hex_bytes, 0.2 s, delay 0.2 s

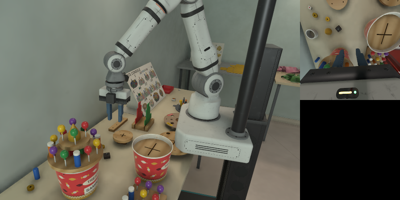R -124 400 757, -1 100 -3, 96 0 -27, 34. Base. Camera 642, 1 39 92, 100 -4 0

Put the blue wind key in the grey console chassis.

6A56086C1819781847B1E800800800
